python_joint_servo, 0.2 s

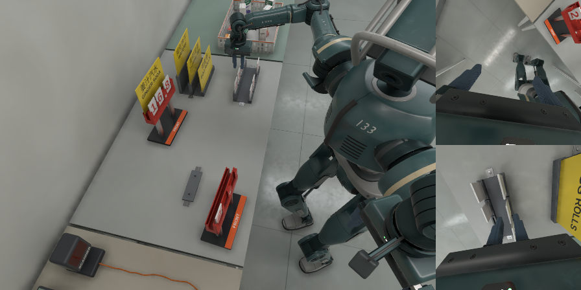R joints 97 113 -101 103 -94 87 -70, 241 -592 961, -1 0 -100, 87 -50 -1, 22. L joints 9 133 22 103 -39 105 -155, 297 339 1308, 0 0 -100, 0 -100 0, 110. Torso joints 429. Base. Camera 546 397 1822, -10 -57 -82, -96 26 -7
right.servo_j([1.698, 1.966, -1.758, 1.794, -1.634, 1.520, -1.218])
right.gripper.move(0.022)
left.servo_j([0.159, 2.322, 0.391, 1.791, -0.681, 1.838, -2.698])
left.gripper.move(0.110)
torso.move(0.429)
base.move(0.000, 0.000, 0.000)

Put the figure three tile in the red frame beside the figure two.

right.servo_j([1.688, 1.959, -1.784, 1.786, -1.636, 1.484, -1.218])
left.servo_j([0.158, 2.323, 0.392, 1.790, -0.680, 1.838, -2.698])
